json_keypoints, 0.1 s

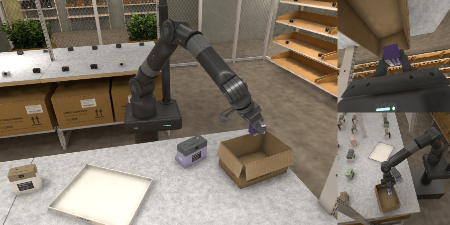R 580 447 182, -10 53 -84, -98 -19 -1, 34. Camera 1343 28 718, -87 8 -49, 11 99 -3
{"arm": {"points": [591.6, 383.0, 282.7, 606.3, 452.2, 182.0, 553.5, 442.1, 181.8]}}

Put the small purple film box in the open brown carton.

{"arm": {"points": [602.6, 431.1, 270.3, 612.2, 501.1, 170.0, 562.2, 488.5, 169.7]}}
